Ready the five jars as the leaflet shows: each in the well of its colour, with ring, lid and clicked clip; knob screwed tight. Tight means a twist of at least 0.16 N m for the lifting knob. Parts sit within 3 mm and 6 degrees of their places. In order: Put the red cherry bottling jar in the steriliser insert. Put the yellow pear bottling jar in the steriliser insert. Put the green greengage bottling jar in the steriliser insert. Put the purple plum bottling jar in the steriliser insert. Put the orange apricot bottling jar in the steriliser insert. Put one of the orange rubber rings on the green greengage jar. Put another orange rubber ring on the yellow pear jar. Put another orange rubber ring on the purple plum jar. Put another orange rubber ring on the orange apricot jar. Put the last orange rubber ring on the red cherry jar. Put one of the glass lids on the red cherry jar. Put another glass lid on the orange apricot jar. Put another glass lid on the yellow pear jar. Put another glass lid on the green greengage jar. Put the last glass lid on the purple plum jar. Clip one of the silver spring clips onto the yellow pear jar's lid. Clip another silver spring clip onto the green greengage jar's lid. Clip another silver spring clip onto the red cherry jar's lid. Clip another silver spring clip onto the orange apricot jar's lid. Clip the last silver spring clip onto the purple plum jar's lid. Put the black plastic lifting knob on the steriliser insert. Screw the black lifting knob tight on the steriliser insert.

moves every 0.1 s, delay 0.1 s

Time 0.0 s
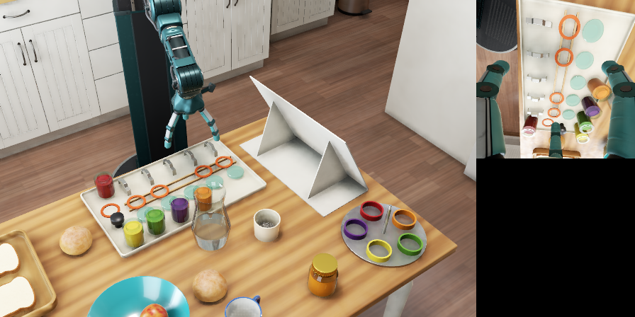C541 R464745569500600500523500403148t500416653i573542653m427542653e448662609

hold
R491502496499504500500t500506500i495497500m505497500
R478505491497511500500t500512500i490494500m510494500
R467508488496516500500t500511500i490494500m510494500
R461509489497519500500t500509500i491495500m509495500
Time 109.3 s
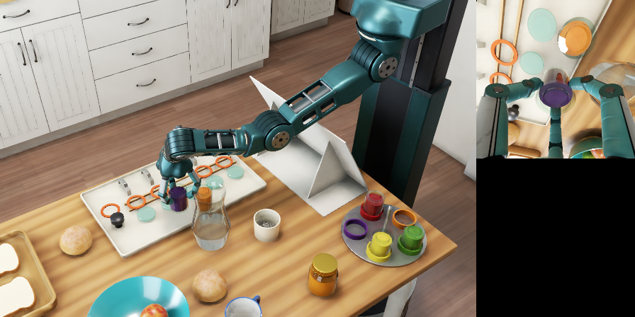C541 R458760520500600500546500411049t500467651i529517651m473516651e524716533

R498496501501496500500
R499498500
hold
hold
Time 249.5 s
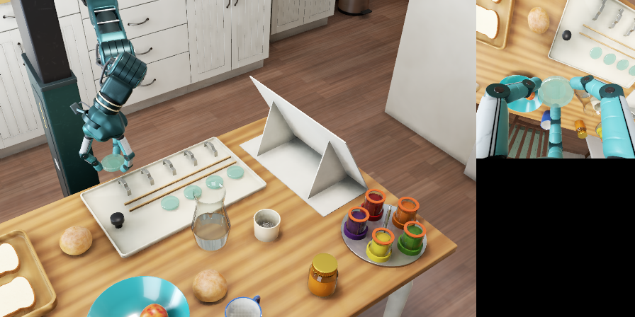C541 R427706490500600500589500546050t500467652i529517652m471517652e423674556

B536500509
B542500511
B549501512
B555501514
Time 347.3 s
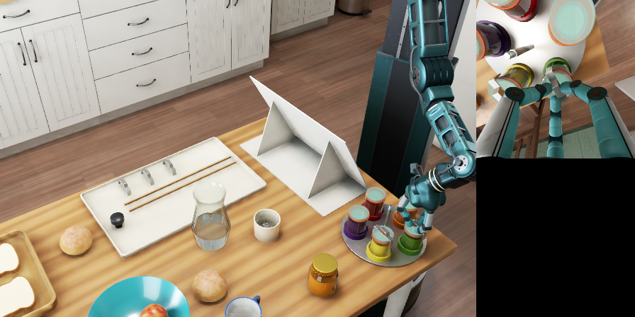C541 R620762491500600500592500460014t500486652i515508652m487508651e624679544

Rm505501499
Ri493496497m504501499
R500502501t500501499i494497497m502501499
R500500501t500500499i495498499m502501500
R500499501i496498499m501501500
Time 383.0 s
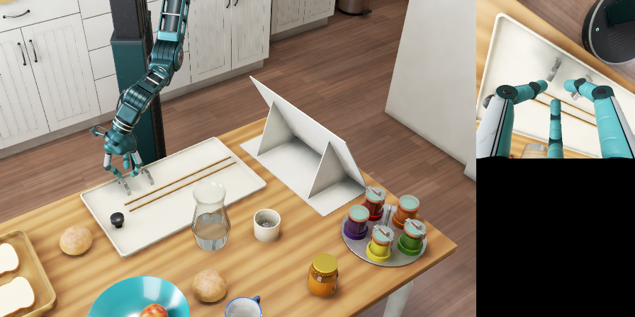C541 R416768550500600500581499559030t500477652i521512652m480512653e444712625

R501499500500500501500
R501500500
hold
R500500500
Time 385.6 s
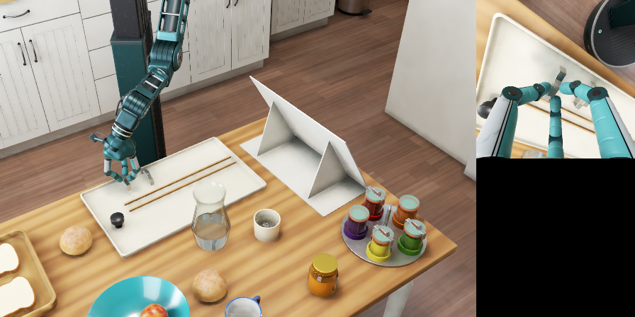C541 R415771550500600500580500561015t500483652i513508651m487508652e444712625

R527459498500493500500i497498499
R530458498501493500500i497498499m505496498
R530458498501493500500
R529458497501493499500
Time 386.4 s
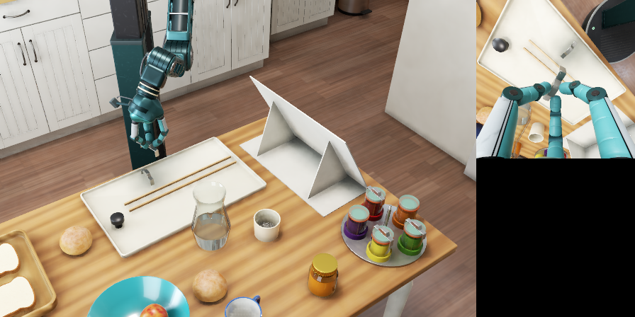C541 R439736549500600499566501575015t500483652i513508651m487507652e453710621

R530458497501493499500i498497499m504496498
R530459497500493499500t500505498i499498500m503496499
R529458498500493500500i499498499m503496498
R529458498501493500500i499498500m502496499
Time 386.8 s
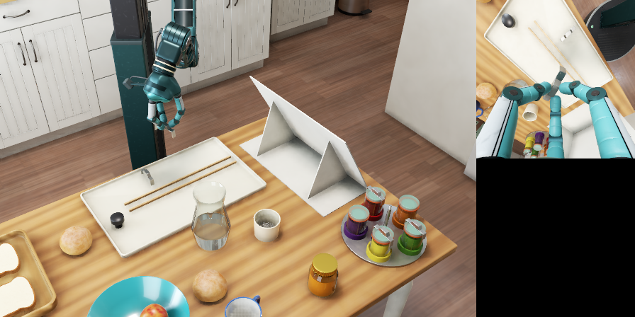C541 R452718548500600499557501582015t500483652i513508652m487508652e459703615

R528460498501493500500i500498500m502496499
R527463498500493500500i500498500m502496499
R521470499500495500500t500506497i500498499m502496498
R514479499500497499500i500498499m502496498
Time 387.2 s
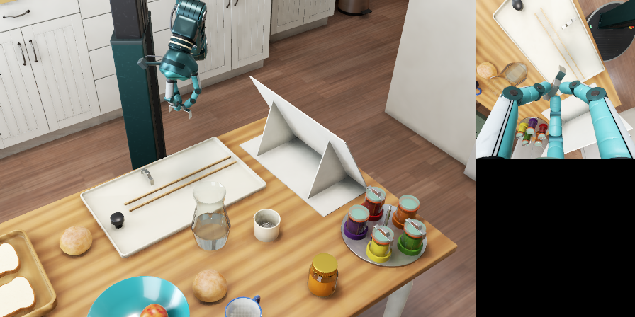C541 R464701547500600499548501587015t500483652i514508652m487508653e466693608

R508489500i500498499m502496498
R502496500500499500500t500505498i500498499m502496498
Ri500498499m502496498
Ri500498500m502496499
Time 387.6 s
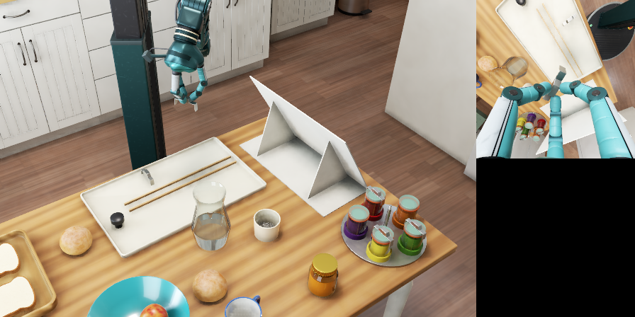C541 R466697547500600500547500588015t500483652i514508652m487508652e468689606

R500500500i500497500m502496499
Ri500497500m502496499 B501500505
Ri500497500m502496499 B503500515
Ri500497499m502496498 B505500528
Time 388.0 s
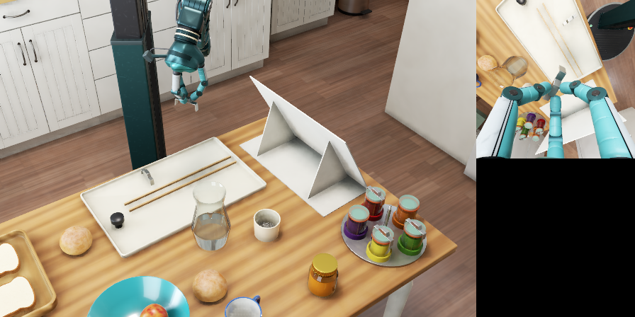C541 R467697547500600500546500589016t500483652i514508652m487508652e468689606

R502500501i500497499m502496498 B507500540
R503500501i500497499m502496498 B509500550
Ri500498500m502496499 B511501559
Ri500498500m502496499 B513501566
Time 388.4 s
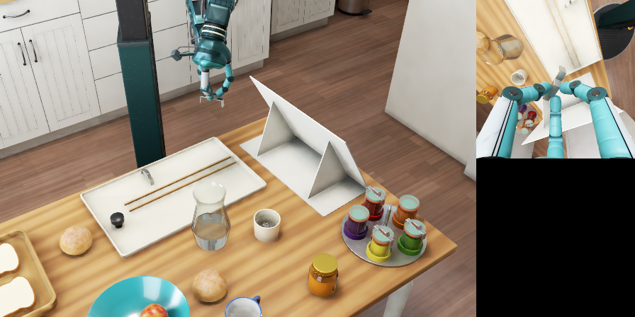C541 R487698553500600500534500594015t500483652i514508652m487508652e479689610

Ri500497500m502496499 B514501571
R501500501i500497499m502496498 B514501575
Ri500497499m502496498 B515501579
Ri500497499m502496498 B515501581
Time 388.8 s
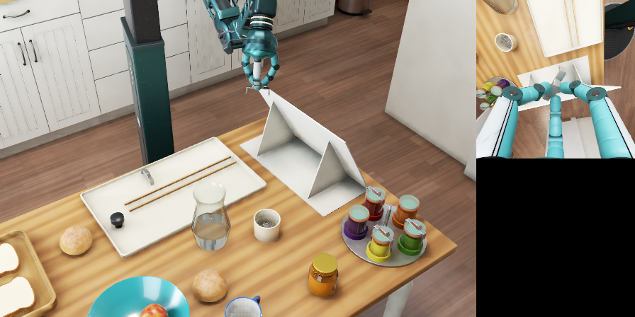C541 R519698567500600500514500599015t500483652i514508652m487508652e498689621

Ri500497500m502496499 B515501581
Ri500497500m502496499 B515501579
Ri500497500m502496499 B515501574
Ri500497499m502496498 B513501568
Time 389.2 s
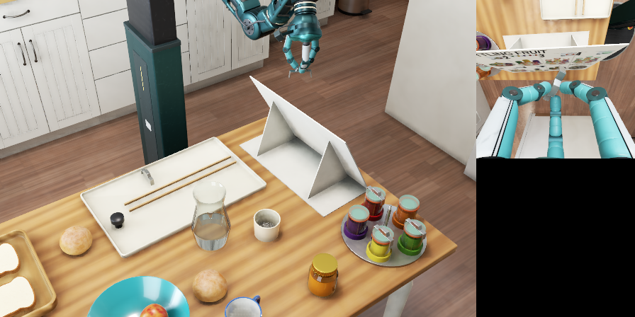C541 R550698590500600500490500600016t500483652i514508652m487508652e517690638

Ri500497499m502496498 B511501561
Ri500497499m502496498 B510501553
Ri500497500m502496499 B509501543
R499499499i500497500m502496499 B506500533
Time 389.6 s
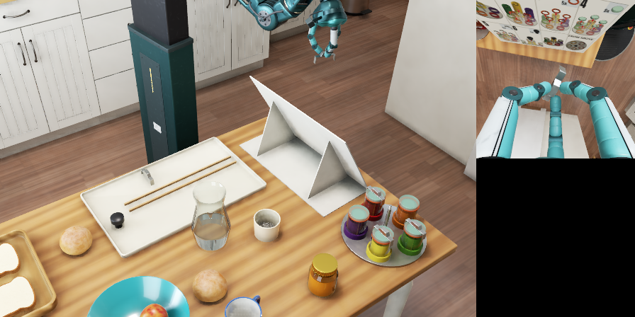C541 R568698612500600500473500596015t500483652i514508652m487508652e528690654

Ri500497500m502496499 B504500521
R499500498i500497499m502496498 B502500510
R498500498i500497499m502496498 B502500500
Ri500497499m502496498 B505500493
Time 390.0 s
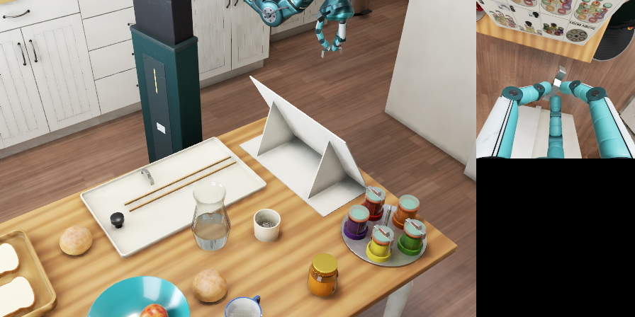C541 R573698619500600500468500595015t500483652i514508652m487508652e532689661

Ri500497500m502496499 B510500486
Ri500497500m502496499 B514500480
Ri500497499m502496498 B519500475
R501500500i500497499m502496498 B523500470
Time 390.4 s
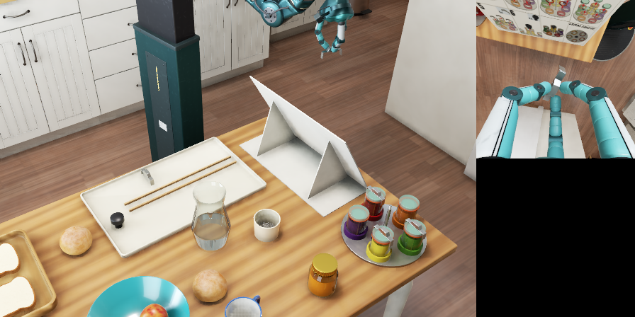C541 R573697617500600500471500596016t500483652i514508652m487508652e533689661

Ri500497499m502496498 B527499464
Ri500497500m502496499 B531499458
Ri500497500m502496499 B536499454
Ri500497500m502496499 B539498450
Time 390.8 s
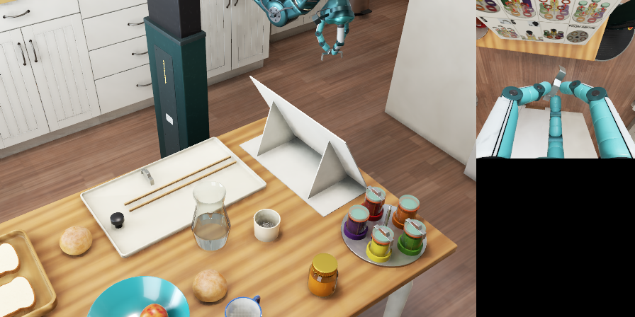C541 R573697614500600500481500598016t500483652i514508652m487508652e538689661

R501500501i500497499m502496498 B543498444
Ri500497499m502496498 B546498441
Ri500497499m502496498 B549497437
R500500499500501500500i500497499m502496499 B552497432
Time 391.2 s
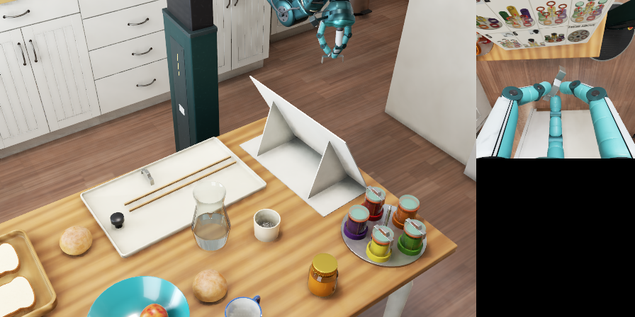C541 R573697608500600500499500600015t500483652i514508652m487508652e545689661

Ri500497499m502496499 B555496429
Ri500497500m502496499 B558496426
Ri500497499m502496498 B560496423
Ri500497499m502496498 B562495421
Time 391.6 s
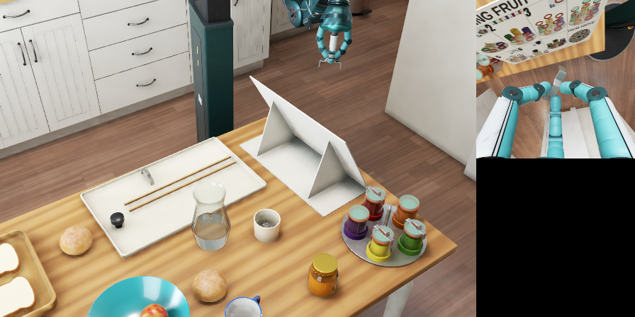C541 R570697601500600500519500598016t500483652i514508652m487508652e555689658

Ri500497499m502496498 B564495418
Ri500497500m502496499 B565495418
R500501499i500497500m502496499 B566495416
Ri500497500m502496499 B567494414
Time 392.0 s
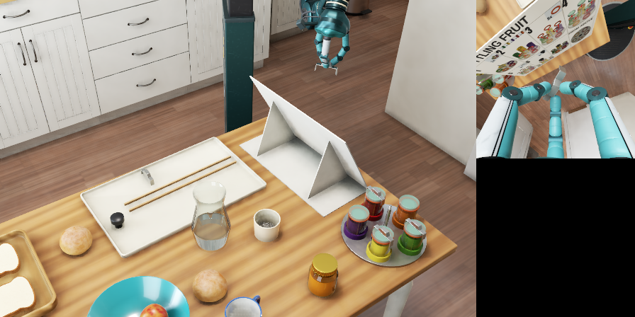C541 R567697594500600500542500591016t500483652i514508652m487508652e565689652

Ri500497499m502496498 B568494413
Ri500497499m502496498 B568494414
Ri500497499m502496498 B568494414
Ri500497500m502496499 B568494414
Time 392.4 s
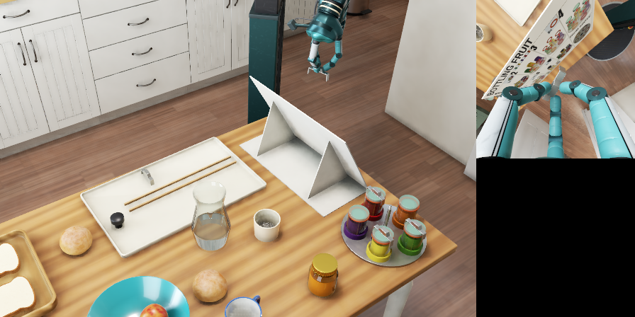C541 R560697587500600500564500577015t500483652i514508652m487508652e574689644

Ri500497500m502496499 B567494415
Ri500497500m502496499 B566494417
Ri500497499m502496498 B565495418
Ri500497499m502496498 B564495421
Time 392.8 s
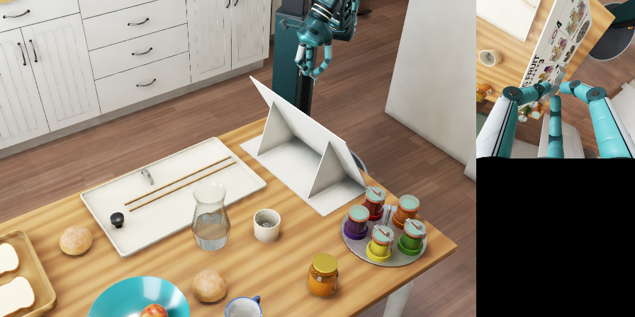C541 R552697582500600500583500555016t500483652i514508652m487508653e581689634

Ri500497499m502496498 B562495422
Ri500497499m502496498 B559495424
Ri500497500m502496499 B557495427
Ri500497500m502496499 B555496431
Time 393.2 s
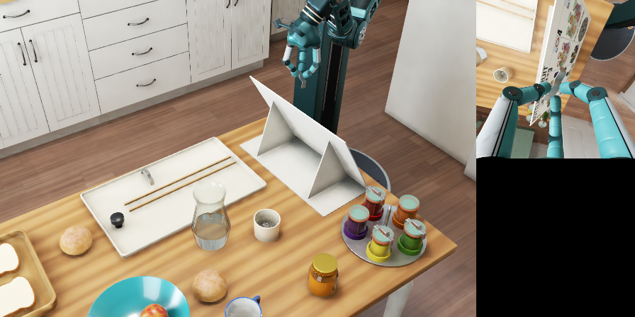C541 R545697579500600500594500534015t500483652i514508652m487508652e585689623

Ri500497500m502496499 B552496435
Ri499497499m502496498 B549496439
R500500500i499497499m502496498 B545497443
Ri500497499m502496498 B542497449
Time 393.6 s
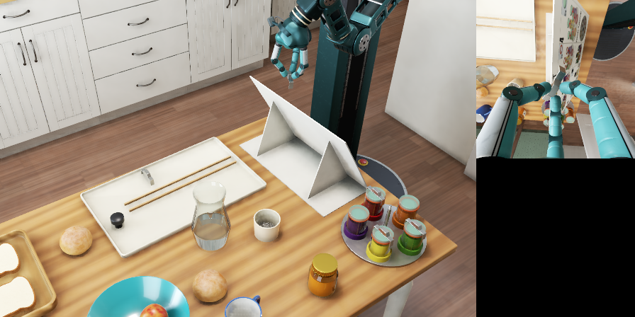C541 R538698578500600500598500517016t500483652i514508652m487508652e586689614

Ri500497499m502496499 B538497453
Ri500497499m502496499 B535498459
R500500500i500497499m502496499 B531498466
Ri500497499m502496498 B527498470
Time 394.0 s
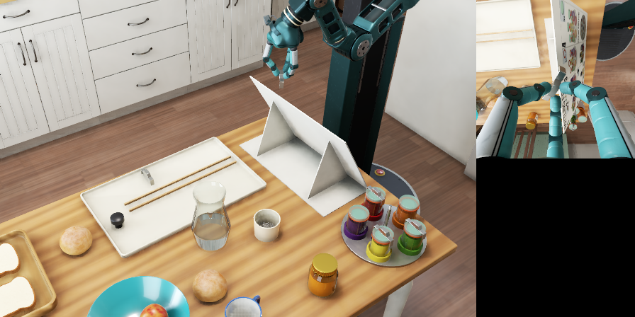C541 R532698579500600500600500501015t500483652i514508652m487508652e585689606

Ri500497499m502496498 B522499475
Ri500497500m502496499 B518499482
R500499501i500497500m502496499 B513499486
R501499500500499500500i500497500m502496499 B509499490
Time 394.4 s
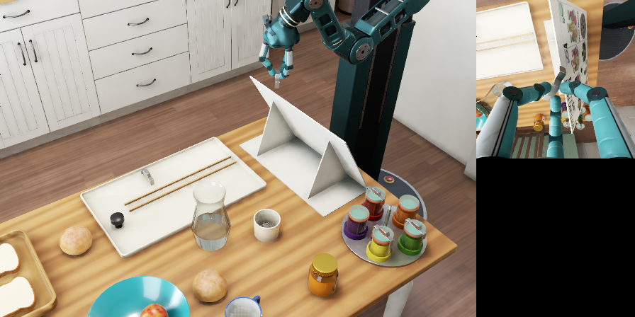C541 R530698579500600500600500493016t500483652i514508652m487508652e585689602

Ri500497499m502496498 B505499495
R500500501i500497499m502496498
Ri500497499m502496498
Ri500497499m502496498
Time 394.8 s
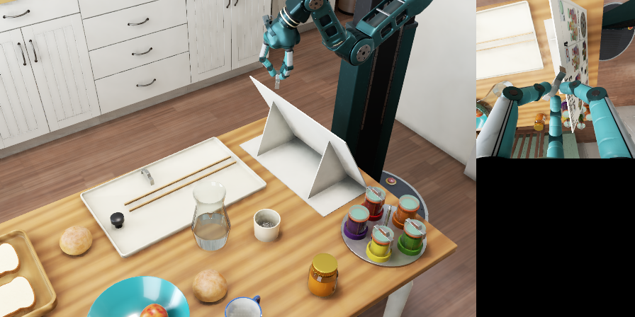C541 R530698578500600500600500493015t500483652i514508652m487508652e585689600

Ri500497500m502496499
Ri500497500m502496499
Ri500497500m502496499
Ri499497499m502496498
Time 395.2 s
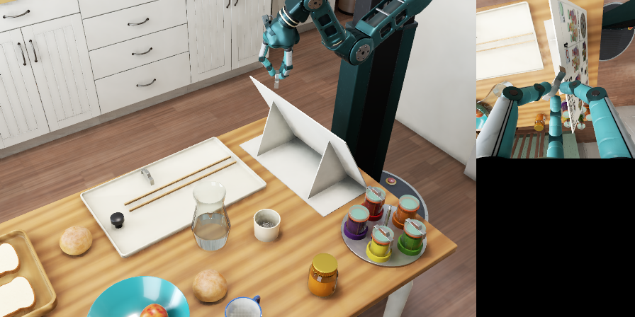C541 R530698578500600500600500493016t500483652i514508652m487508652e585689600

Ri499497499m502496498
Ri500497499m502496498
Ri500497499m502496498
R501500498i500497499m502496499 B500500500
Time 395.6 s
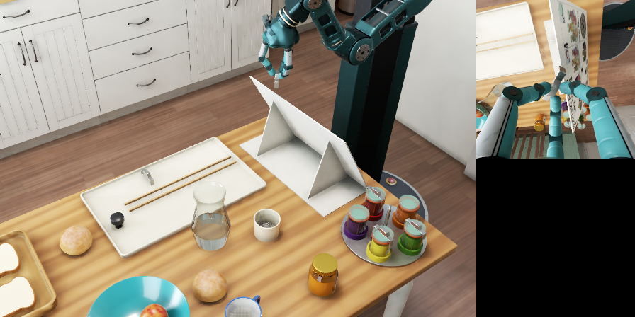C541 R530698579500600500600500492015t500483652i514508652m487508652e585689600

R506500490500498500500i500497500m502496499
R512501480500495500500i500497500m502496499
R520502469500492500500i500497499m502496498
R526502461500491500500i499497499m502496498
